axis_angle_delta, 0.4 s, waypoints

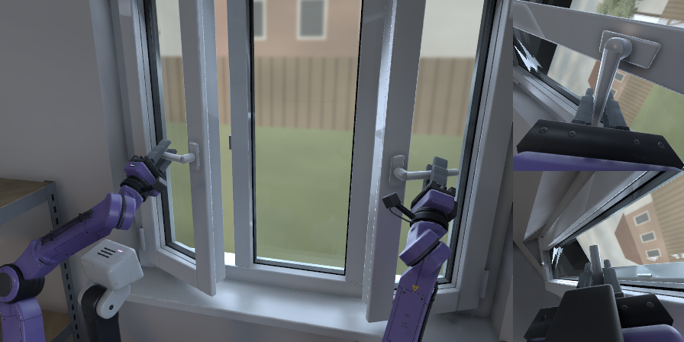R 403 -619 448, 81 -13 57, 58 29 -76, 21. L 412 19 447, 85 -21 49, 45 -23 -86, 21. Camera -510 -474 728, 91 25 -32, 26 -96 -1

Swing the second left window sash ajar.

right position: -1.5 -0.9 0.4; rotation: 0.48 -0.14 0.86 3.6; gripper: 0.0
left position: -1.6 1.1 0.4; rotation: -0.43 -0.12 -0.90 2.2; gripper: 0.0
